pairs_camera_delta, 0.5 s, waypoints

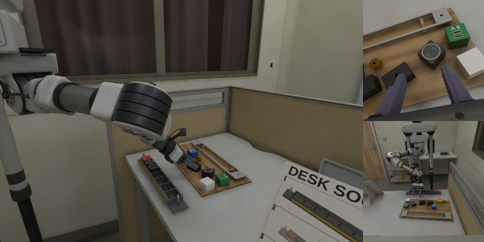R 43 171 815, 71 55 43, 32 29 -90, 54. Base. Camera 480, -1 -96 -29

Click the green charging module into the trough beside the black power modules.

position x=+50 y=+5 z=-16 rotation rx=-0.2 ry=+33.1 rz=+10.1
